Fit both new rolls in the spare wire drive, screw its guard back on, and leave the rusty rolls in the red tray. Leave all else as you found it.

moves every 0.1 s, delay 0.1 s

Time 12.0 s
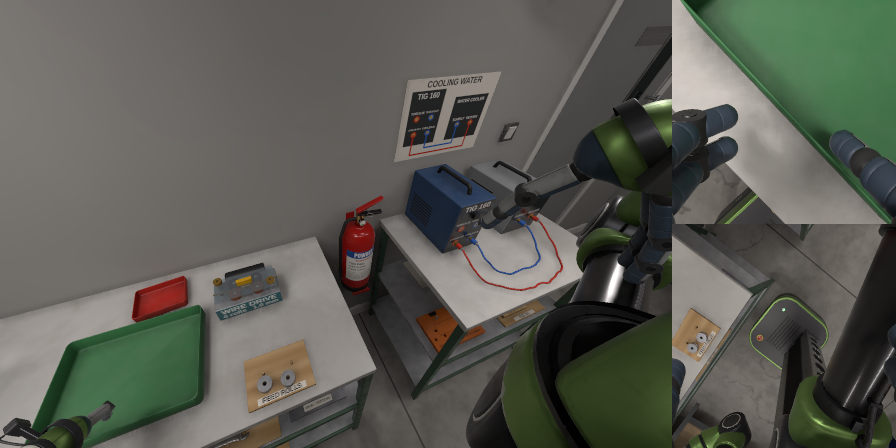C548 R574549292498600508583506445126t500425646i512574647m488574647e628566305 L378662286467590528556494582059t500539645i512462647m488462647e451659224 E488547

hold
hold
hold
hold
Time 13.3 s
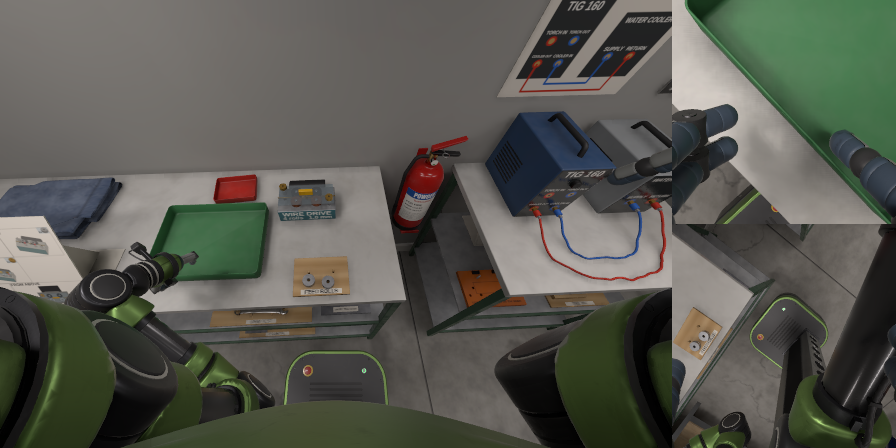C558 R585544278500600508570506429126t500425646i512574647m488574647e641561279 L392658312474590535572494569059t500539645i512462647m488462647e451655237 E500557

R498468498e500468501 L499467499e498472502
R499470499e500471501 L499470499e499472501
R499472499e500473501 L500472499e500472500
R499472498e500473500 L500473499e501472499
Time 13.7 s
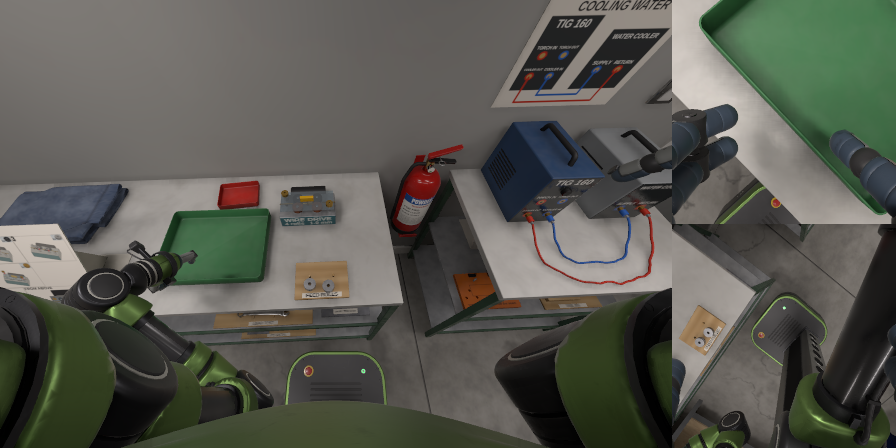C558 R585543278500600508570506429126t500425646i512574647m488574647e641560280 L392657312474590535572494569059t500539645i512462647m488462647e451655237 E500557

R499472498e500472500 L500472499e500472500
R499472498e500472500 L499472498e500472500
R499475498e500476500 L499476498e502472499
R498482498e500483501 L499483499e504476497
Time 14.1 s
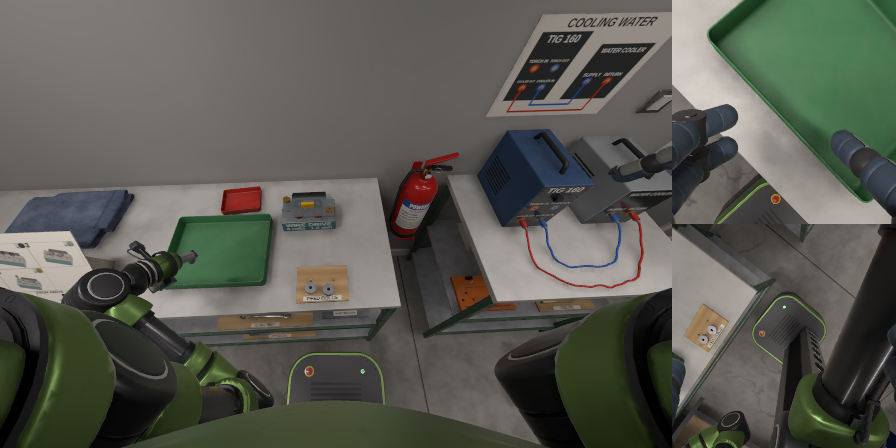C558 R585544278500600508570506429126t500425646i512574647m488574647e641560280 L392657312474590535572494569059t500539645i512462647m488462647e451655237 E500557

hold
hold
L499499499
hold
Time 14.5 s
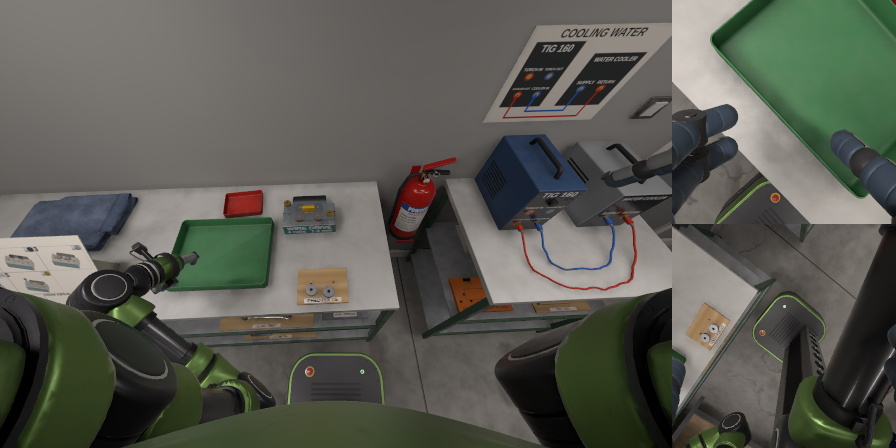C558 R585545278500600508570506429126t500425646i512574647m488574647e641562280 L392658312474590535572494569059t500539645i512462647m488462647e452655236 E500557

hold
R497501502499499505500t500507500i500493500m500493500 Lt500492500i500508500m500508500
R495503506498498512500t500512500i500488500m500488500 Lt500488500i500512500m500512500
R491507513495497521500t500511500i500489500m500489500 Lt500488500i500512500m500512500
R488510519493495529500t500510499i500490499m500490499 Lt500491498i500507499m500507499
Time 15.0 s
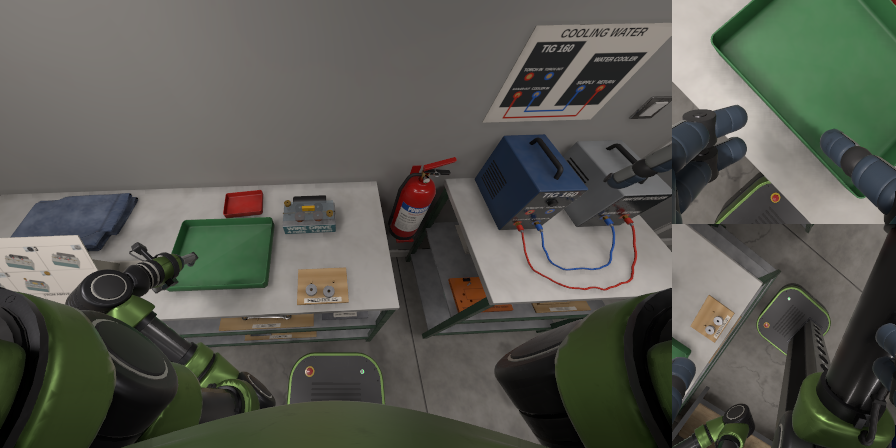C558 R584546280489599506570512430110t500436646i512562647m488562647e640568282 L392658312474590535572494569039t500529646i512472647m488472647e452655237 E500557

R485512527490493538500t500511500i500489500m500489500 Lt500497500i500503500m500503500
R482513532486492546500t500511500i500489500m500489500 Lt500491497i500508498m500508498
R481514537483490551500t500512500i500488500m500488500 Lt500482494i500515496m500515496
R480515539480489553500t500511500i500489500m500489500 Lt500502501i500499500m500499500
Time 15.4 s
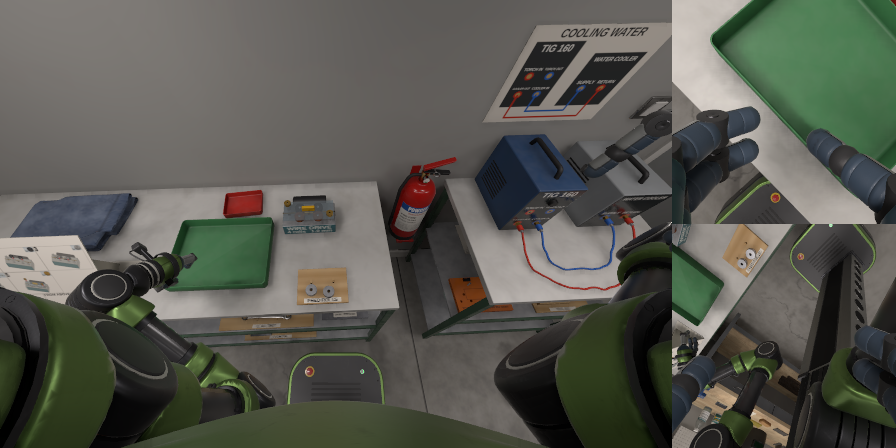C558 R578550289445583490565535433083t500449646i512549647m488549647e629595289 L392658312474590535572494569018t500517642i512482645m488482645e452655236 E500557

R480516541478487553500t500511500i500489500m500489500 Li500494502m500494502
R479517542476485552500t500511500i500488500m500488500
R479519542475484551500t500512500i500488500m500488500
R479520542474483550500t500512500i500488500m500488500
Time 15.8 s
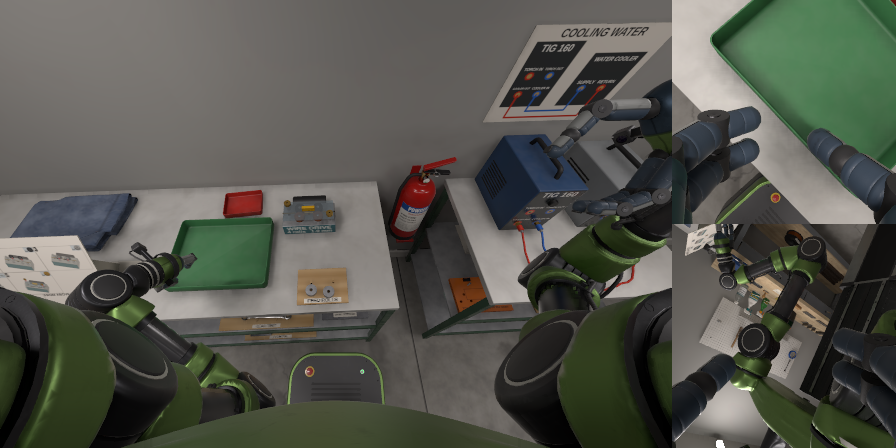C558 R571554303413532462550552431055t500463646i512535647m488535647e605625289 L392658312474590535572494569032t500525645i512476647m488476647e452655236 E500557

R479522542472482549500i500493500m500493500
R479523541471482548500t500510497i500492498m500492498
R480524540469482547500t500504500i500496500m500496500
R482525540466482546500t500509498i500493499m500493499
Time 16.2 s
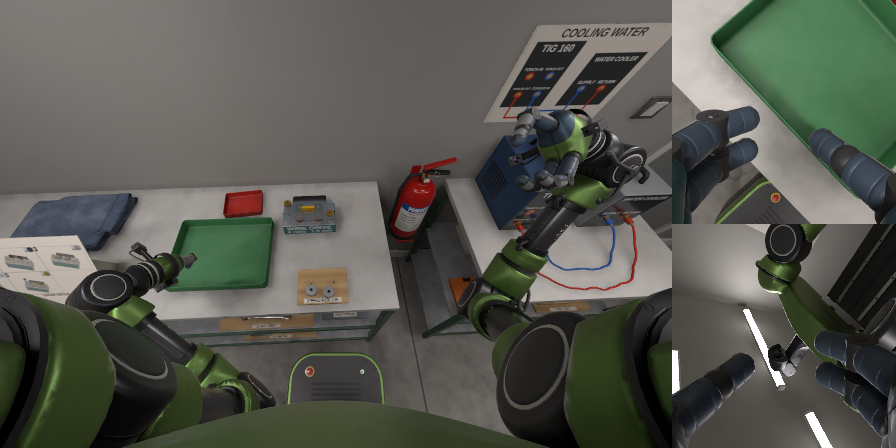C558 R565560316423469444536552423034t500474644i512526646m488526646e579644280 L392658312474590534572494569032t500525645i512476647m488476647e452655236 E500557

R484527540464482544500t500519494i500485496m500485496
R486530541462482543500t500504499i500497499m500497499 L500500499
R486533543459483541500t500492502i500504501m500504501 L503500504499502500500
R486536546457484538500t500488504 L508501511498505501500
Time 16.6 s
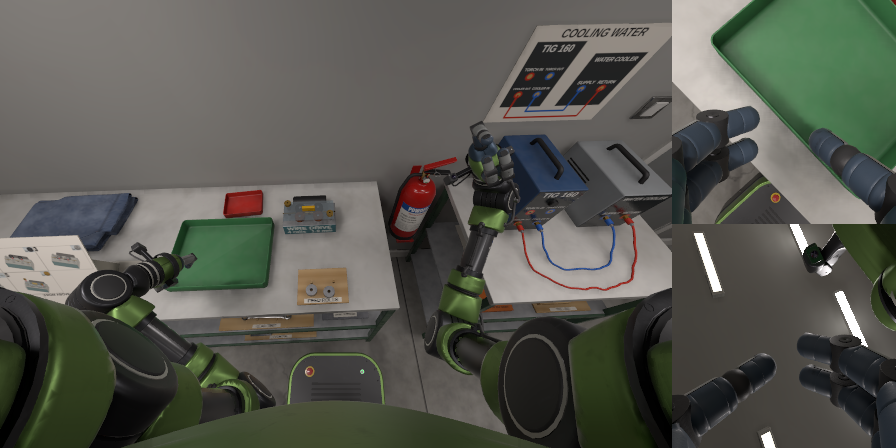C558 R561568330464418456532533411022t500481643i512520645m488520645e562653263 L393658312474590534572495569032t500525645i512476647m488476647e452655236 E500557

R484540547455486535500 L516502521497510502500
R481543548455488532500i500502501m500502501 L523504531496514502500
R478545547454490527500 L531505540497519502500
R475546545455492523500 L536507547499522502500
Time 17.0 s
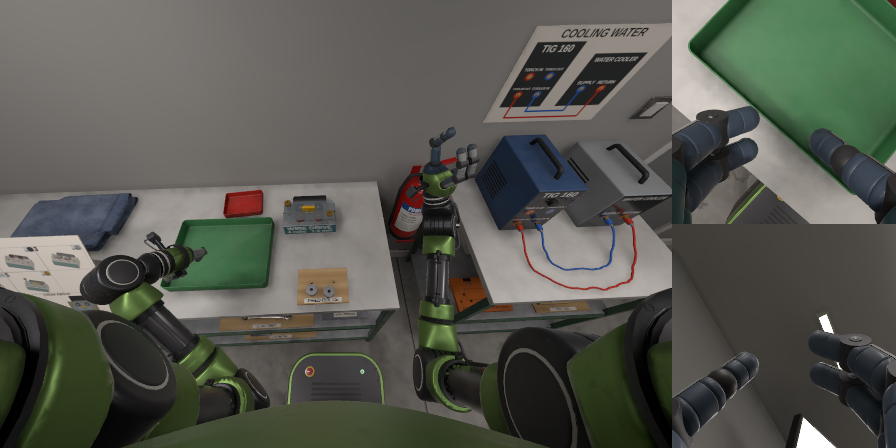C558 R556581348503400501539500408033t500475645i512524647m488524647e555655247 L399660321476591534581499559032t500525645i512476647m488476647e448655239 E500557

R472546543455494518500 L539509551501523502500
R470546541455496515500 L541510553503523502500
R470546538454497512500 L541511554504523502500
R471548536454497512500 L541512554504522501500
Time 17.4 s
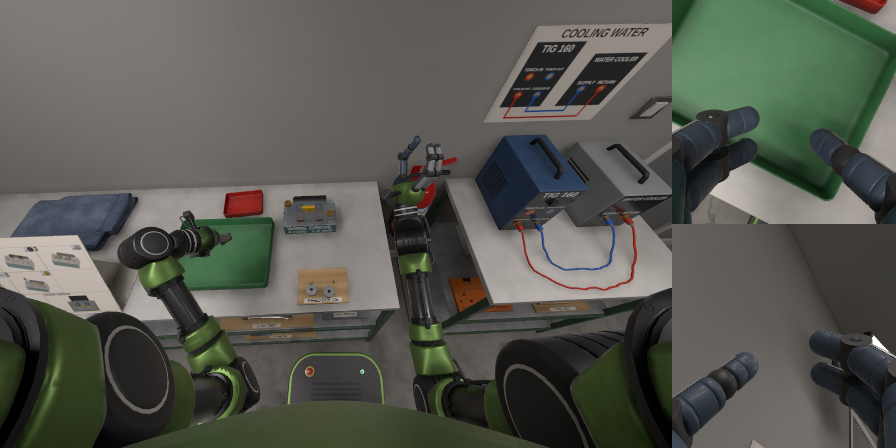C558 R548597363520416550547464420033t500474645i512525647m488525647e556655238 L412663339483590540593501536032t500525645i512476647m488476647e443655245 E500557

R471550534453497513500 L541513554504521501500
R471552531451497515500 L541513554503519502500
R471554527450497517500 L541515554501518503500
R472556522449497520500 L541515555498517503500
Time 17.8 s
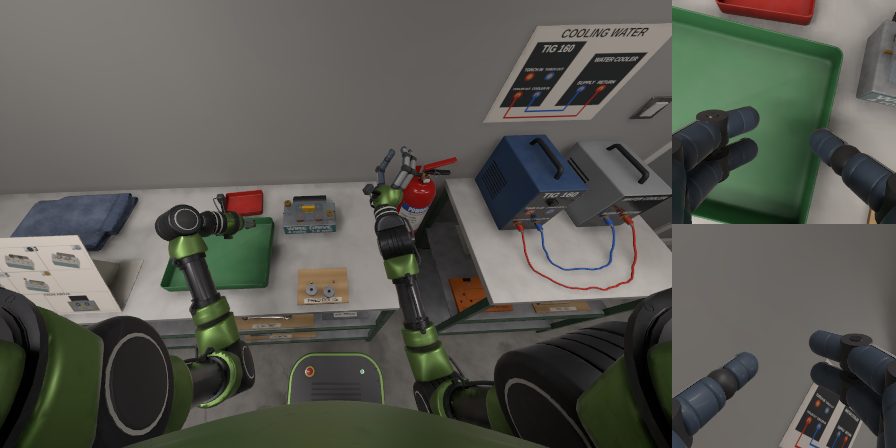C558 R539614375529457586558437449033t500474645i512525647m488525647e556656240 L425668357491589545599503515032t500525645i512476647m488476647e440654255 E500557

R470558516449498523500 L541516555494516503500
R469558511449500526500 L541516555491515504500
R466558506449502527500 L539517553487514504500
R463556504450504526500 L538516550483513504500
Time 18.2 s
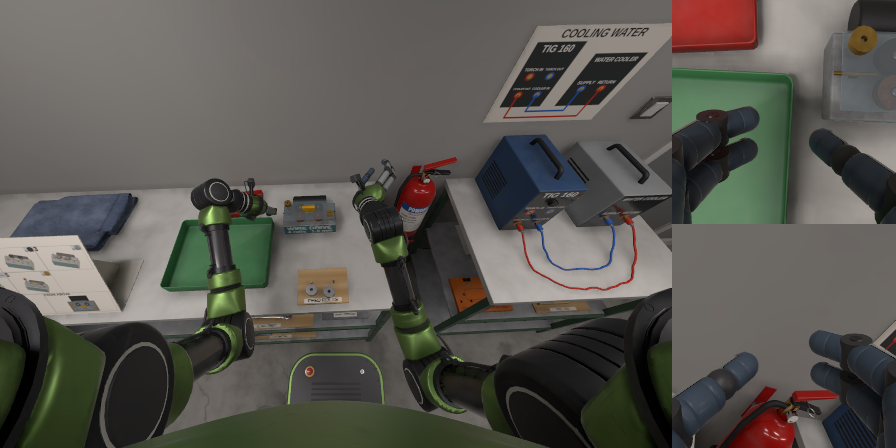C558 R529635381531518593577438486033t500474645i512525647m488525647e551655254 L439674375494592538600508497032t500525645i512476647m488476647e439650274 E500557

R461554503451506525500 L534515546481511504500
R459553505452508524500 L531513541479510504500
R458553507453510522500 L526511535480508503500
R458552508455512520500 L522509528482506502500
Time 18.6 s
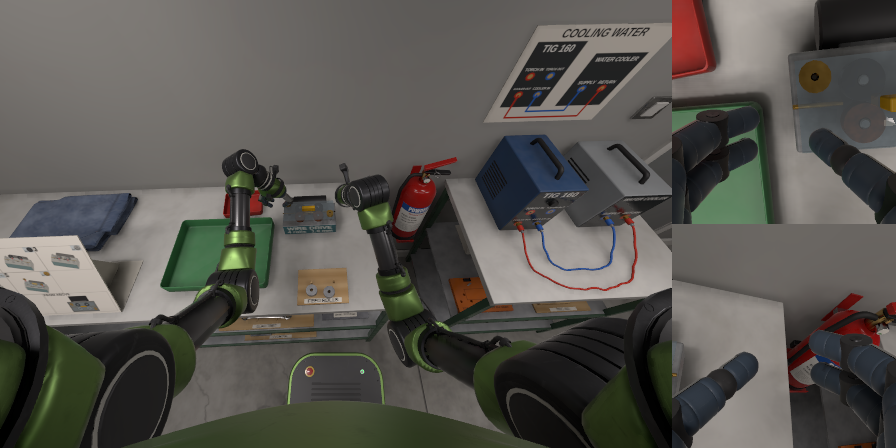C558 R515655382526570566591460507033t500474645i512525647m488525647e543649274 L449679388493598517598510483032t500525645i512476647m488476647e441637297 E500557

R459551508458513518500 L516506520486504502500
R461549506461514517500 L511504513489503501500
R465543503466514515500 L507501506
R471537499471514512500
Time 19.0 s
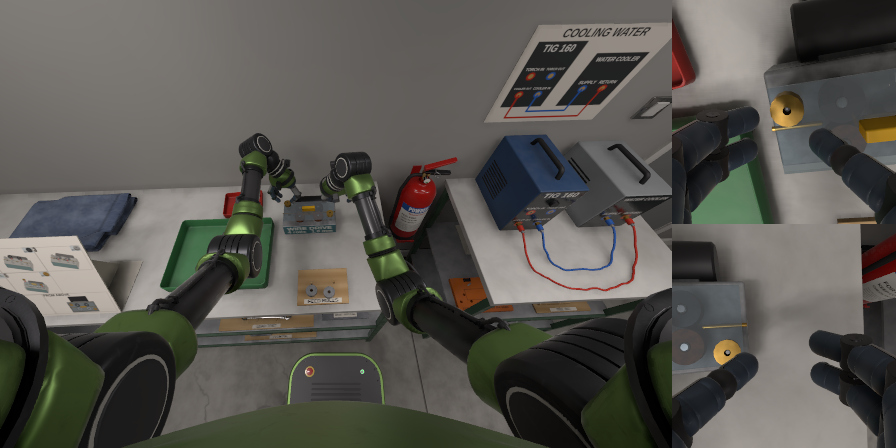C558 R502672383517596524598482506033t500474645i512525647m488525647e537639291 L453681394492600503597508478032t500525645i512476647m488476647e443626309 E500557

R478528497478512509500
R484521496483509507500
R491512497
hold
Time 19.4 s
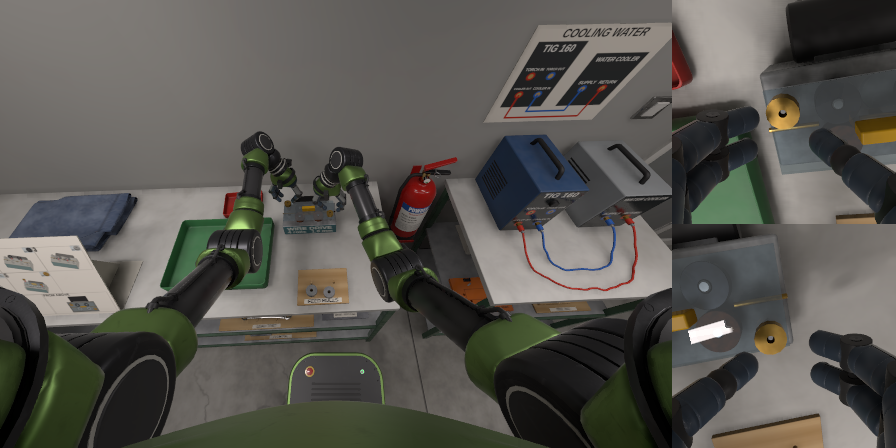C558 R495681382510600501599490497033t500474645i512525647m488525647e535632299 L454681394492600502597508477032t500525645i512476647m488476647e443626310 E500557

R499501499499501501500
hold
hold
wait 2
R501499498
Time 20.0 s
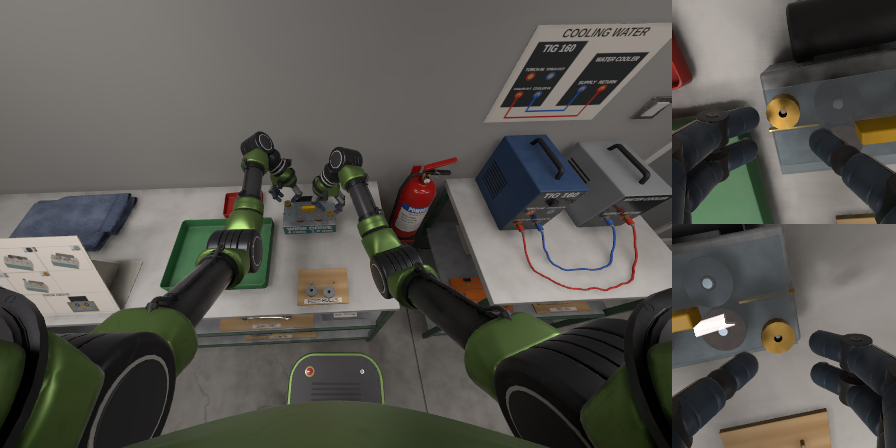C558 R495681382509600500600491497033t500474645i512525647m488525647e535632300 L454681394492600502597508477032t500525645i512476647m488476647e443626309 E500557

L501498498
hold
R501498498
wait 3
R499503502 L500499500500498501500
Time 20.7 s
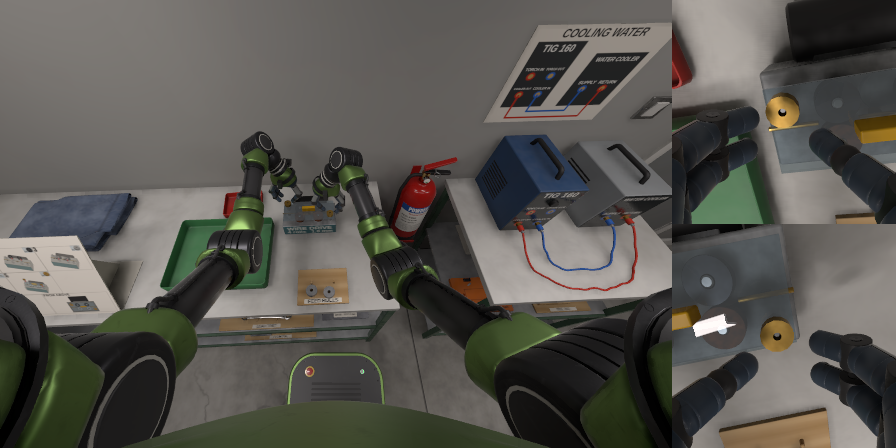C558 R495681382509600500600491497033t500474645i512525647m488525647e535632299 L454681394492600502597508477032t500525645i512476647m488476647e443626309 E500557

R498508504 L500500501500496501500
R498515504 L499502502500493500500
R499520501 L499504502500491500500
R500520499 L499512501500492500500
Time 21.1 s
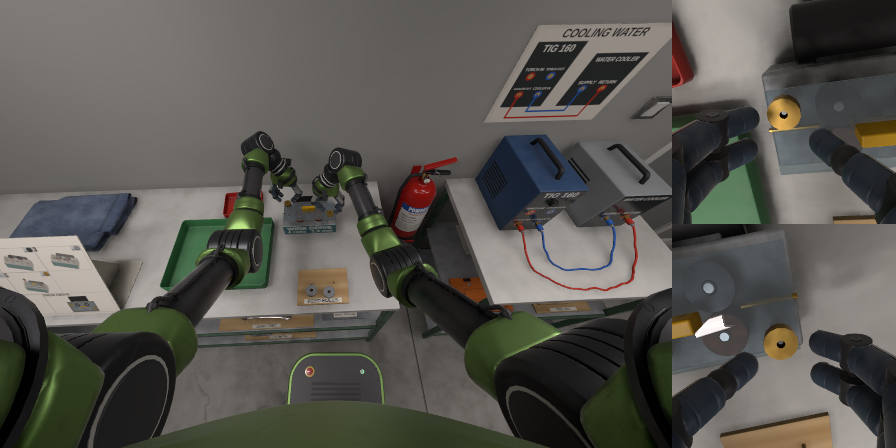C558 R494684383509600500600491497033t500474645i512525647m488525647e535631300 L453682394491600501598509482032t500525645i512476647m488476647e443626310 E500557

R501516499 L500519500
R501510499500500501500 L500521499
L500517498
L500510498
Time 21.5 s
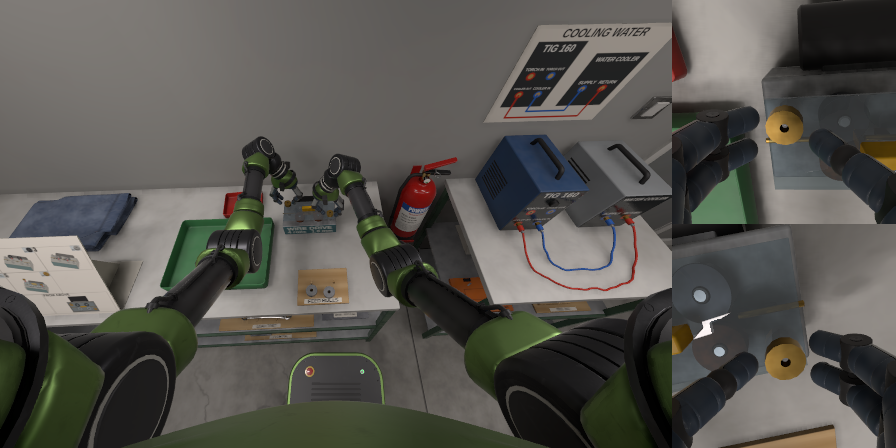C558 R494689383509600500600491497033t500474645i512525647m488525647e535631301 L453688395491600501599509488032t500525645i512476647m488476647e443626310 E500557

hold
hold
hold
L501499499
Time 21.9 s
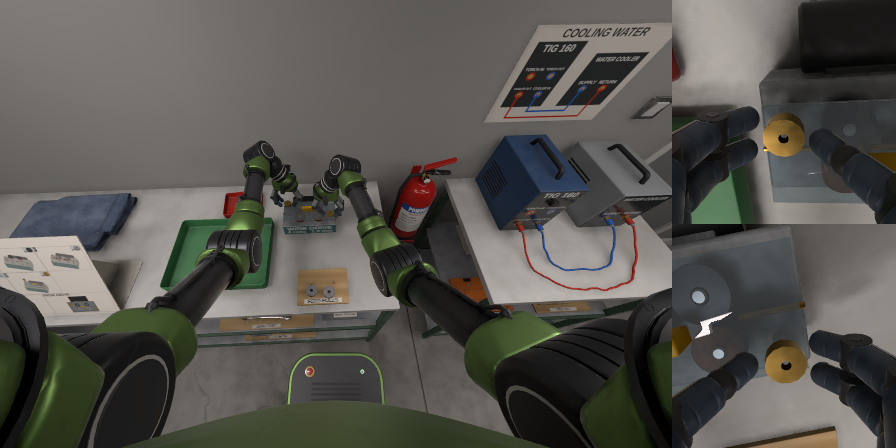C558 R494690383508600500600492497033t500474645i512525647m488525647e535631301 L453690395491600501599509488032t500525645i512476647m488476647e443626309 E500557

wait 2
R501499499500517500500t500501500i500499500m500499500 L501499499500517500500t500499500i500501500m500501500
R501499499500534499500 L501499498500534500500
R501499499500548499500 L501498498500548500500
R500499499500552500500 L501498498500552500500
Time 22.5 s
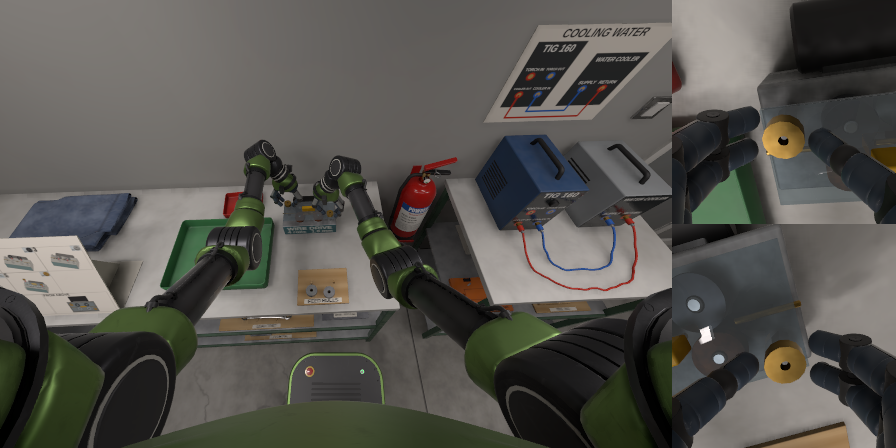C558 R494690383509600497596491475032t500475645i512524647m488524647e535634298 L453690395492600503594509467031t500524645i512477647m488477647e443622313 E500557

R500499499501554500500 L500498497500551500500
R500500499501551500500 L500498497499547500500
R500500499501537500500 L501499497499533500500
L501498497
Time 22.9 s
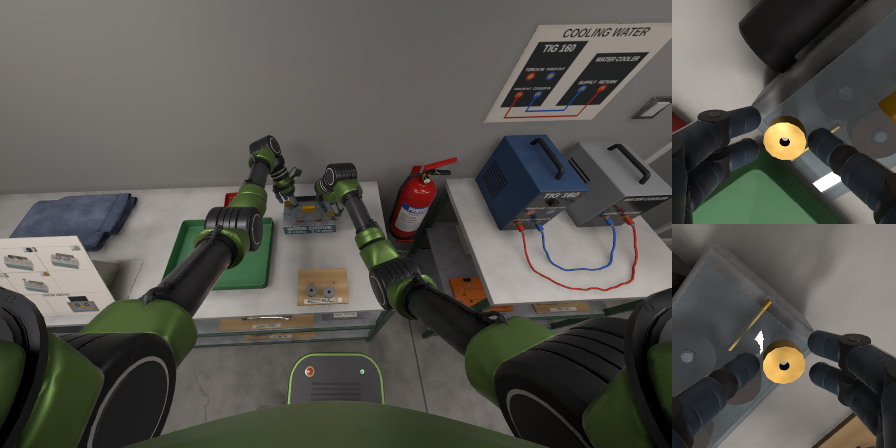C558 R494690383506600493566490426031t500475645i512524647m488524647e534637293 L453690395494600507562509422030t500524645i512477647m488477647e445612321 E500557

R500499500501508500500 L501498496500507500500
hold
hold
hold
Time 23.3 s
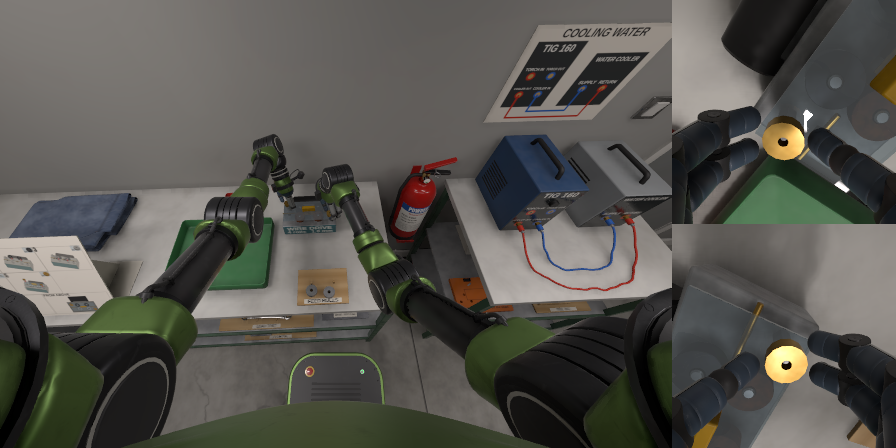C558 R494690384505600493557491419031t500475645i512524647m488524647e534637293 L453690395495600507554509416030t500524645i512477647m488477647e446611321 E500557

hold
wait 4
R501499498t500505500i500495500m500495500 Lt500495500i500505500m500505500
R501499498500500501500 L500498497
Rt500505500i500495500m500495500 Lt500495500i500505500m500505500
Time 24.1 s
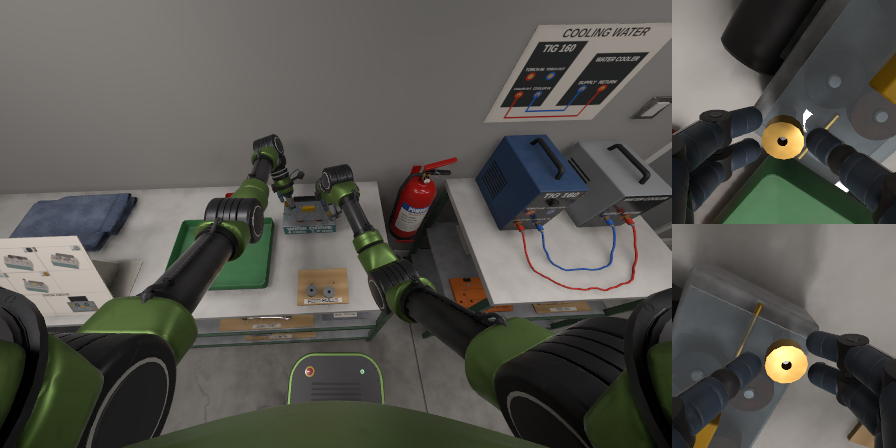C558 R494690383505600493558491419025t500479645i512520647m488520647e534637293 L453690395495600507554509416024t500521645i512480647m488480647e446611321 E500557

R501499498500496501500t500502500i500498500m500498500 Lt500499500i500501500m500501500
R501500498500477500500t500508497i500494498m500494498 Lt500491497i500507498m500506498
R501500497500455500500t500519491i500486494m500486494 Lt500479491i500515494m500515494
R501499498500438500500t500529485i500479491m500479491 Lt500471484i500522490m500521490
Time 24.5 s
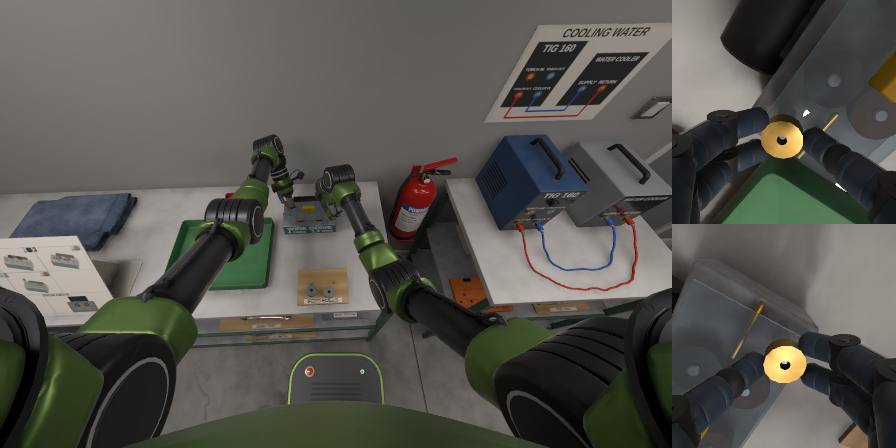C558 R494690383507600494573491432018t500481645i512516645m488516645e535637294 L453690395495600507554509416018t500518645i512483646m488484646e446612321 E500557

R500499497500430501500 Lt500474486i500520491m500518492
R501498497500427501500t500529484i500480491m500480491 Lt500474487i500521491m500519492
R501498497500427501500 Lt500473486i500523490m500520492
R501498498500426501500i500479491 Lt500472485m500521491
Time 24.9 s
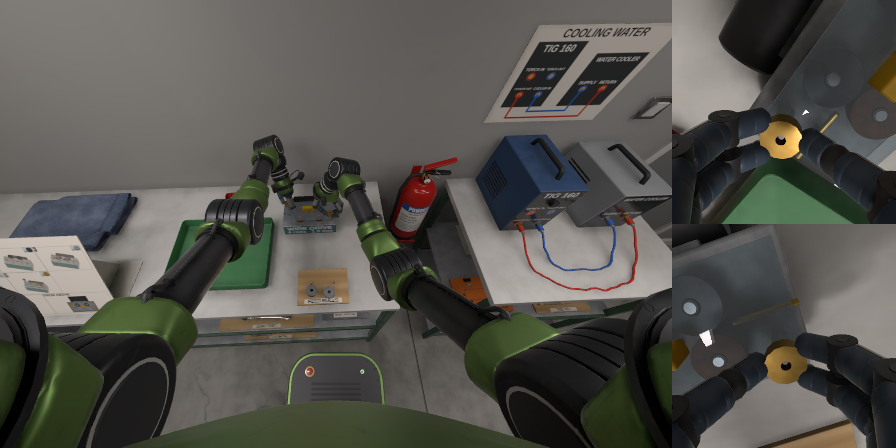C558 R494690383510600501599490504016t500483644i512516645m488515645e535631301 L453690394495600507554509416016t500517644i512483646m488485645e446612320 E500557

R502498498500426501500t500529484i500478490m500479490
R502497498499426501500
R502497498499428501500
R502497498499436501500 Lt500473486m500520491
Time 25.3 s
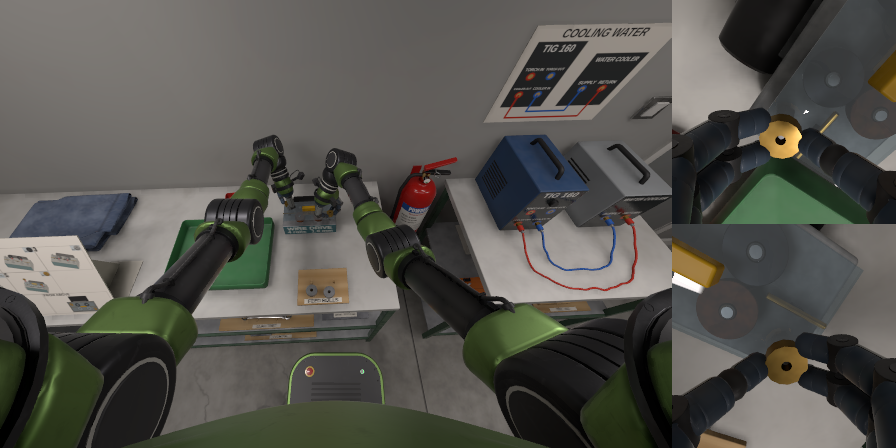C558 R494690383506600508565490576016t500483644i512515645m488515645e531619311 L453690395495600507554509416016t500517644i512483646m488485645e446612321 E500557

R502497498499448501500
R501497498499466500500
hold
hold
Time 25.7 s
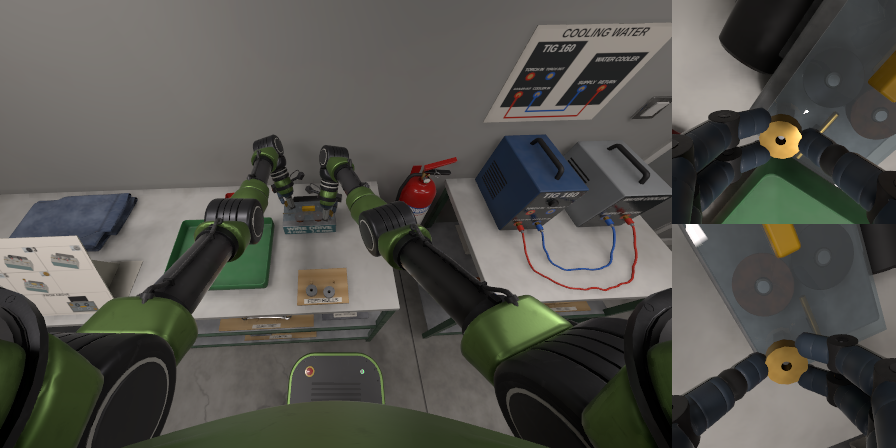C558 R494690383502600508524492597016t500483644i512516645m488515645e527610316 L453690395495600507554509416016t500517644i512483646m488485645e445612321 E500557

hold
hold
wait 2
L501497498500498500500
L501497499500487500500
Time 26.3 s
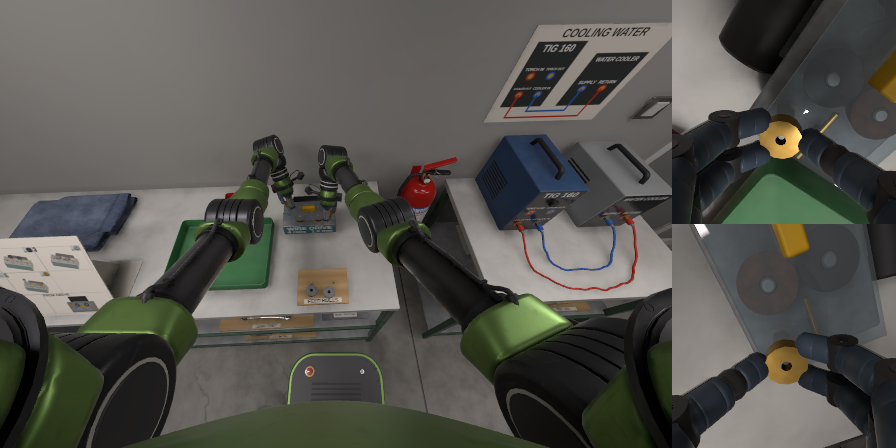C558 R494690383502600508523492597016t500483644i512516645m488515645e527609317 L453690394495600507554509416016t500517644i512483646m488485645e445612321 E500557

L501497499500472500500
L501497499501454500500
L501497500501440500500
L500497500501432500500
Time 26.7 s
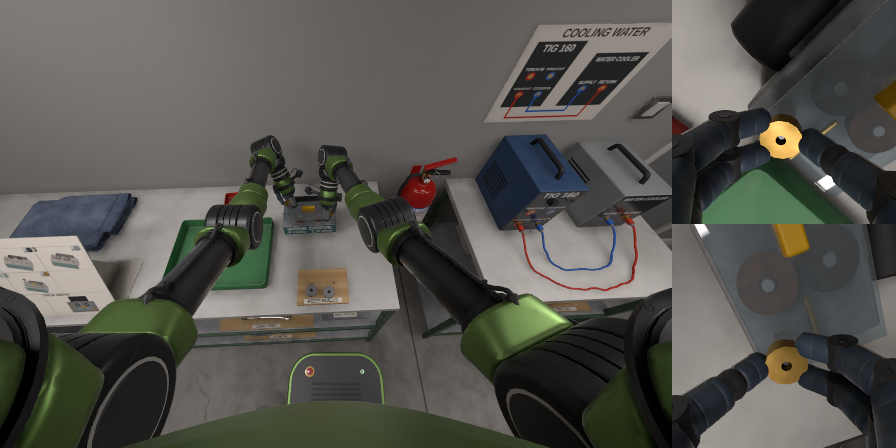C558 R494690383502600508523492597016t500483644i512516645m488515645e526609317 L453690395492600505578509438016t500517644i512483646m488485645e444619315 E500557

L500497500501428499500
L500497500501427499500t500474487m500519492
L499497500501426499500
L499497499501426499500
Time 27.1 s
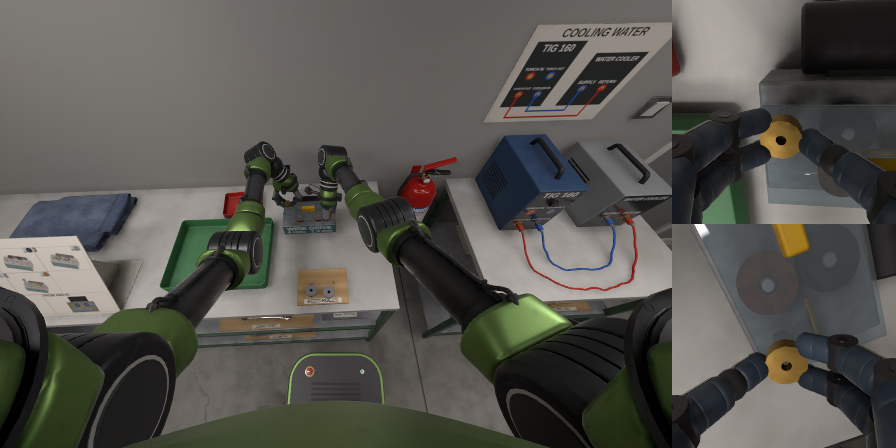C558 R494690383502600508523492597016t500483644i512516645m488515645e526609317 L453690395490599498599510512016t500517644i512484646m488485645e443630305 E500557

L499497499501426499500
L498497499501426500500
L499497499501430500500
L499497499502449500500i500520491m500517493
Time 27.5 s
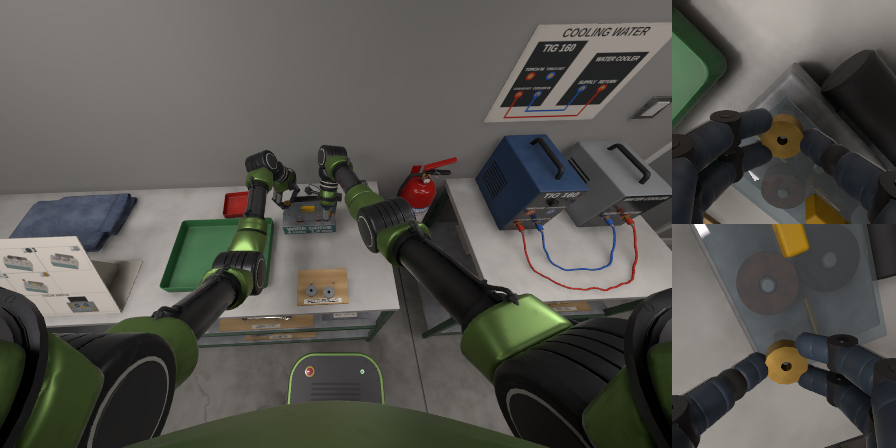C558 R494690382502600508523492597016t500483644i512516645m488515645e526609316 L453690395495599491558510581016t500518644i512484646m488486645e445636297 E500557

L499497498502471500500
Lt500474488
hold
hold
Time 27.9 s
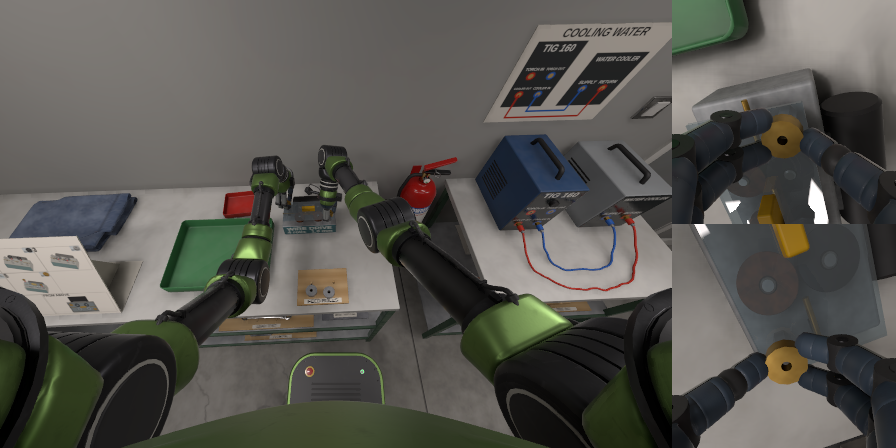C558 R494690383502600508523492597016t500483644i512516645m488515645e526609316 L453690395498600492527508596016t500518644i512484646m488486645e446638296 E500557

hold
Rt500516494i500488496m500488496 Lt500487495i500510496m500508497
R500497498501501500500t500499500i500499500m500499500 L499497498500501501500t500499500i500501500m500501500
R500497498501503500500t500499500i500501500m500501500 L500497498500504501500t500501500i500499500m500499500
R500497498500508500500t500498500i500503500m500502500 L500497498500509501500t500502500i500497500m500497500
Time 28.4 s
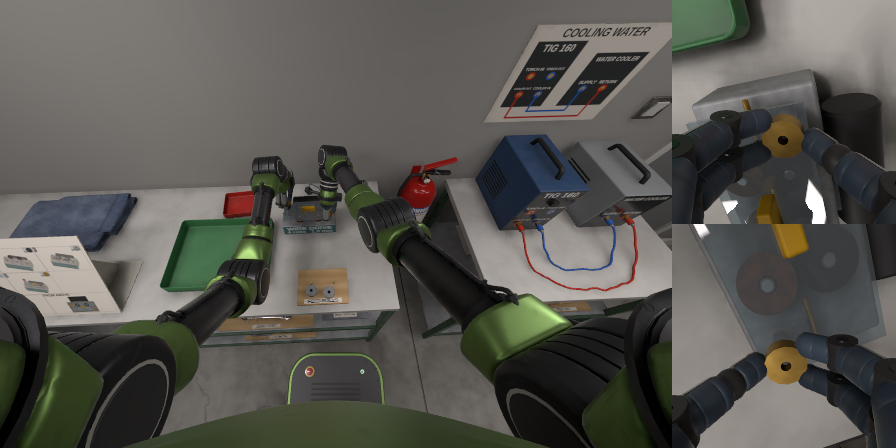C558 R494690383502600508523491597019t500480644i512516646m488516646e527610316 L453690395498600492527508596019t500520645i512483646m488485646e446638296 E500557

R500497498500525500500i500503500m500502500 L500497498499525500500t500502499i500496499m500496499
R500497499500544500500 L500497498499543500500i500497500
R501497498500558500500t500500499m500501499 L501498498500557500500t500501499i500498500m500498500
R501498498500564501500 L502499498500564500500
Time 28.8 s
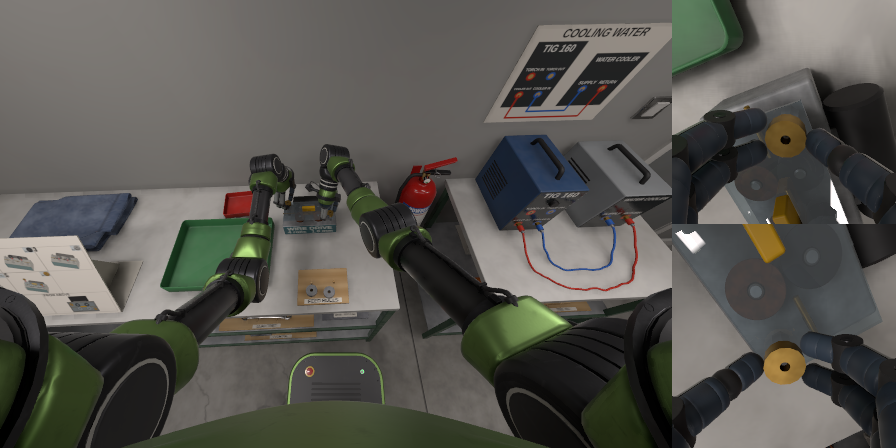C558 R494690383505600508552491585023t500479644i512519646m488519646e530617312 L453689395494600492555510583025t500523644i512480646m488481645e445636298 E500557

R500498498500565501500 L502498498500566499500
R500499498500566501500 L502498498500567499500
R500499498500566501500 L501498499500567499500
R501499498500567501500 L501499499500566499500i500499500m500498500
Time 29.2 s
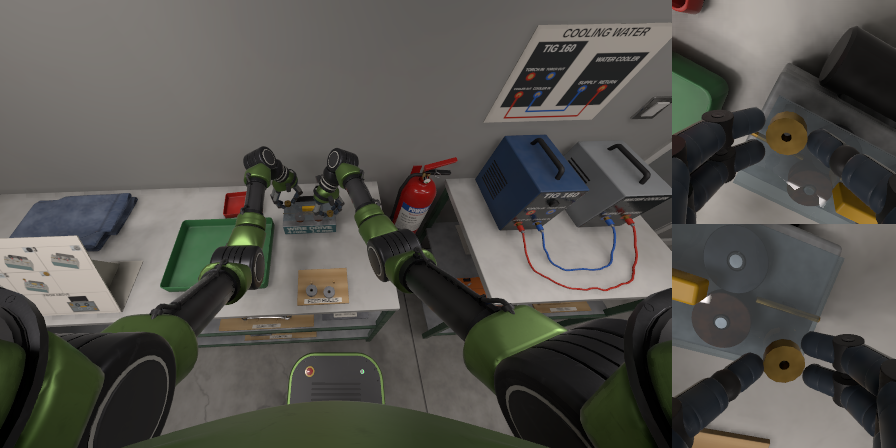C558 R494689383509600503595491529024t500478644i512519646m488519645e534629303 L453689395490599498596510524026t500524644i512479646m488481646e443630306 E500557

R500499499500566501500 L501499499499566499500t500500501i500498500m500497500
R501500499500566501500 L501499498499566499500
R500501499501566501500 L501499498499566499500t500501501i500498501m500498501
R501501499501563500500t500501500 L501499497499563499500m500498501
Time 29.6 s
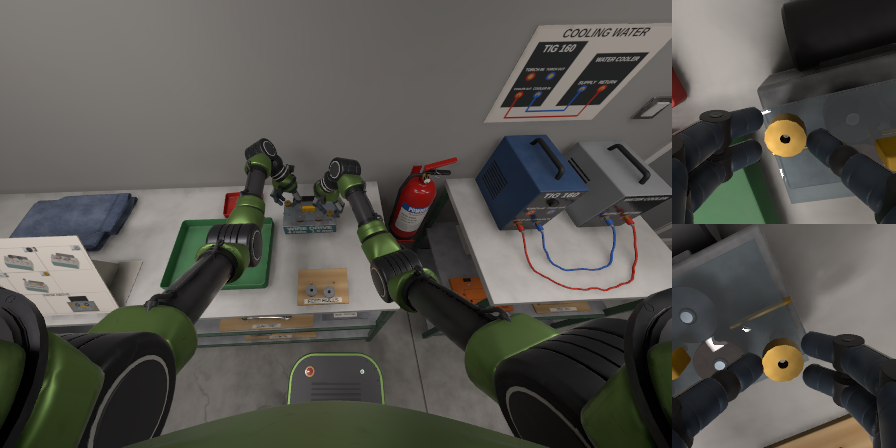C558 R495690383508600495589491456024t500478644i512519646m488519645e535636295 L453689395491600505587510452029t500524645i512478646m488478646e444619316 E500557

R500500500501545500500 L502498496499546499500
R500499500501525500500 L502498496
Rt500502500
Rt500501500
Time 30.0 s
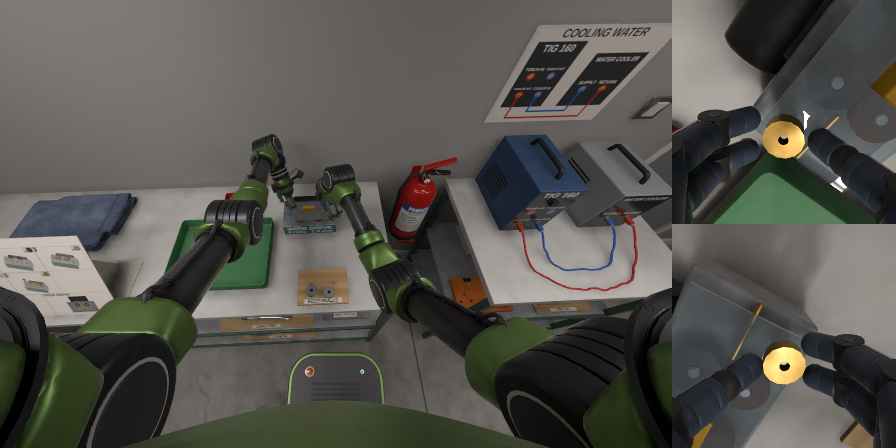C558 R494690383505600493559491419024t500478644i512519646m488519645e534637292 L453690395495600507555508417030t500524645i512477647m488477647e445611321 E500557

hold
hold
Rt500496502i500497501m500499502 Lt500496500i500505500m500505500
L500498497501500501500
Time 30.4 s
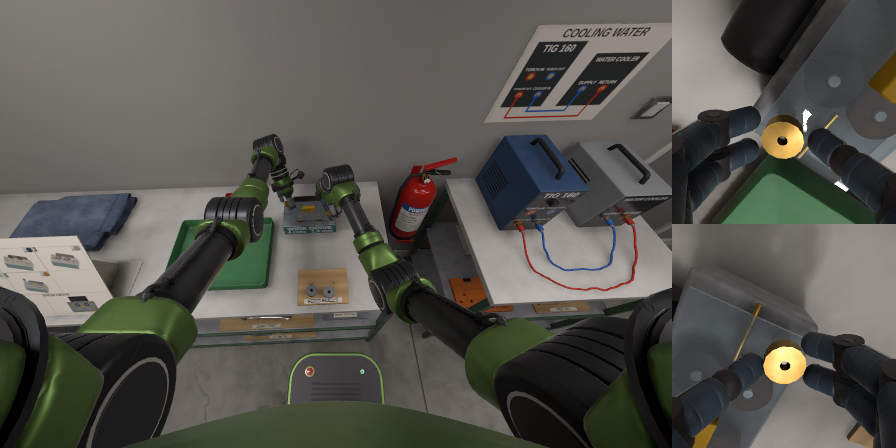C558 R494690383505600493558491419024t500478644i512519646m488519645e534637292 L453690395495600507554508416029t500524645i512478647m488478647e445611321 E500557

Rt500497501i500497500m500498501 Lt500496500i500506500m500505500
R500499498500496500500t500503499 Lt500496500i500505500m500505500
R500499498500477500500t500515495i500490496m500490496 Li500503499m500502499
R500500498500455500500t500526489i500481492m500482492 Lt500487495i500511496m500510496
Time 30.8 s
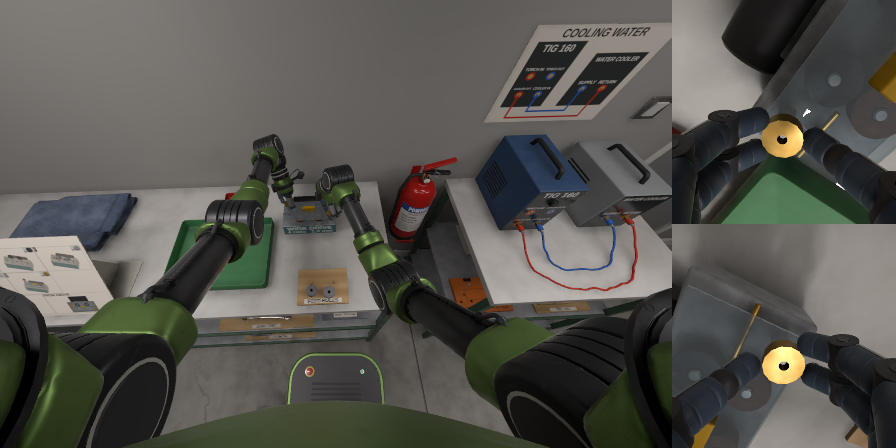C558 R494690383506600493563491423020t500479644i512516646m488516646e534637293 L453689395495600508554509416020t500520646i512482647m488483647e446612320 E500557

R500499498500438500500t500528487i500478490m500480491 Lt500478489i500518492m500517493
R500498498500430501500t500529485i500477489m500480491 Lt500478489
R500498498500428501500t500530484i500476488m500480490 L500498498500500500500i500518493m500516494
R500498498500427501500m500480491 Lt500477489i500519492m500518493
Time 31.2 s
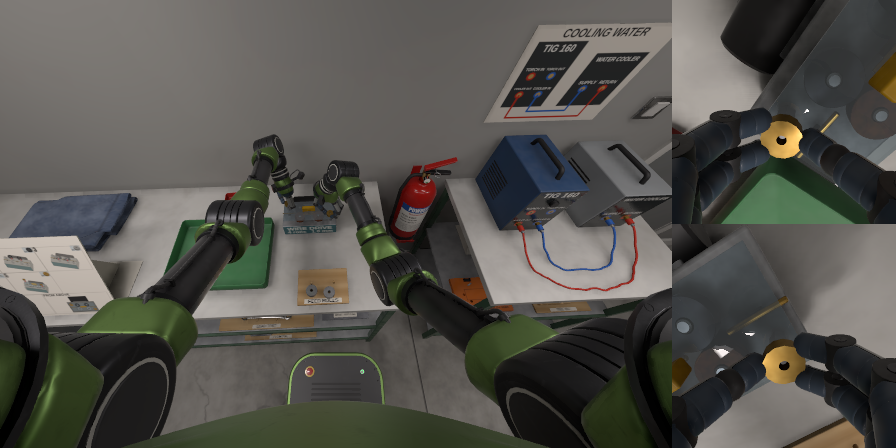C558 R494690383510599499598490483016t500481643i512515645m488513645e535633298 L453690394495600507554509416016t500517644i512484646m488484646e446612320 E500557

R501498498500426501500t500529485 Li500520491m500518492
R501498498499426501500
R501498498499426501500
R501498498498428501500
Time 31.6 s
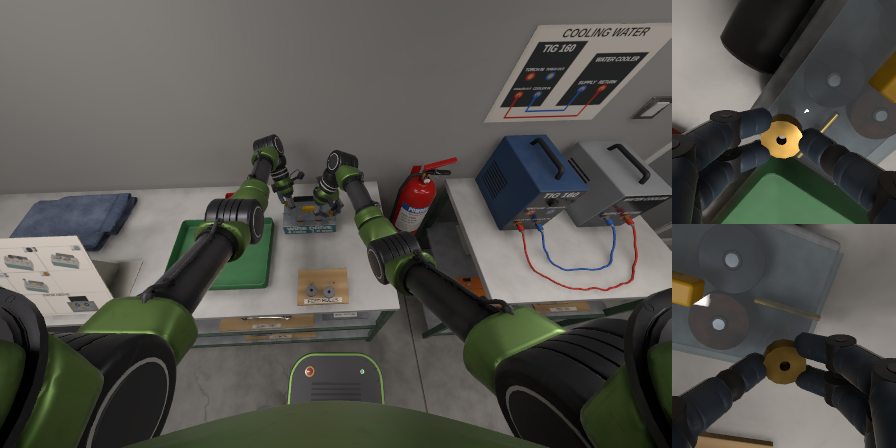C558 R494690383508599507579490561015t500482643i512515645m488513645e532623308 L453690395495600507554509416016t500517644i512484646m488485646e446612321 E500557

R501497498499436501500
R501497497499448500500
R500497497499466500500
hold
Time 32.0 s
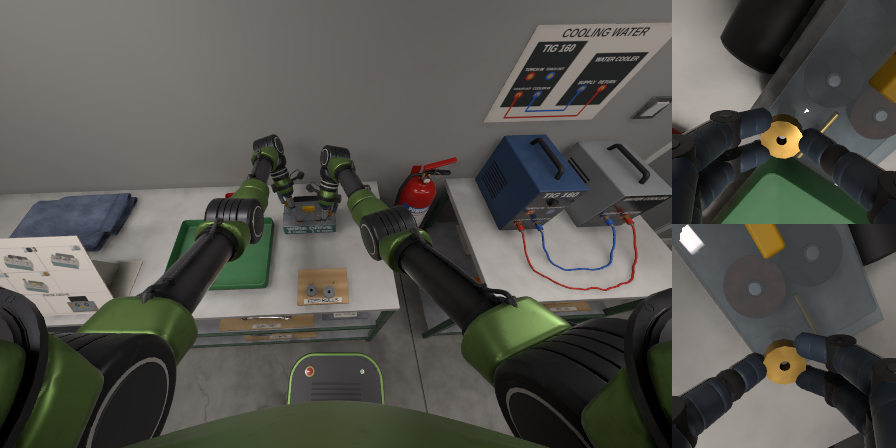C558 R494690383502600509528491595015t500482643i512515645m488513645e527611316 L453690395495600507554509416016t500517644i512484646m488485646e445612321 E500557

hold
Lt500476488
R500498497500499500500 Lm500518492
hold
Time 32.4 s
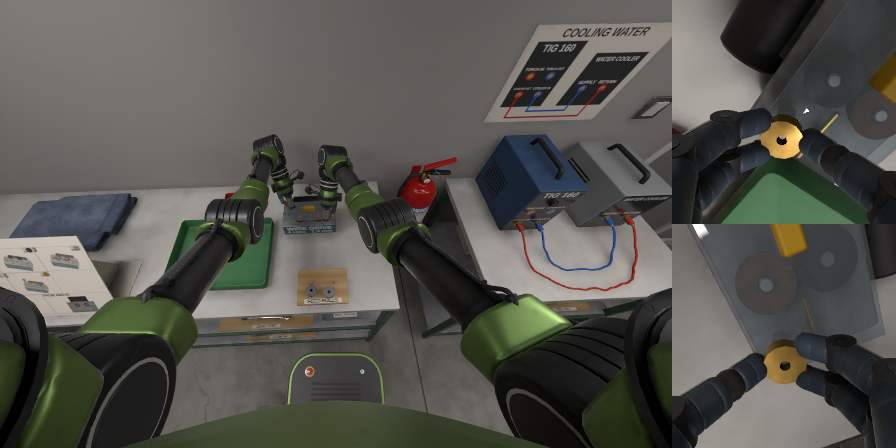C558 R494690383502600508523491597015t500482643i512515645m488514645e526609317 L453690394495600507554509416016t500517644i512484646m488485646e445612320 E500557

hold
L500498498500498500500
L501498498500487500500
L501498499501473500500
L501498499501454500500
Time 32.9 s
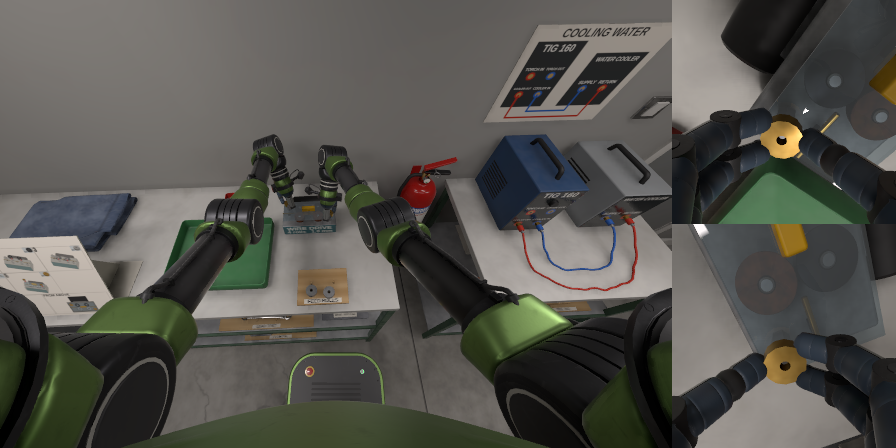C558 R494690383502600508522491597015t500482643i512515645m488514645e526609317 L453690395494600507560509420016t500517644i512484646m488485646e445614319 E500557

L501498499501440500500
L500498500501431499500
L500498500501428499500
L500497500501427499500
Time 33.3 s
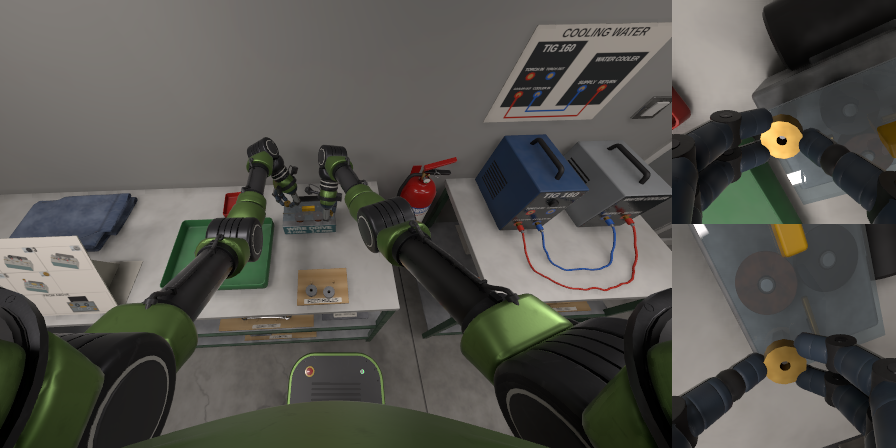C558 R494690383502600508522491597015t500482643i512515645m488514645e526609317 L453690395490599502596510472016t500518644i512484646m488485645e443625310 E500557

L499497500501426499500
L499498499501426499500
L499498499502426499500
L499498499502426500500
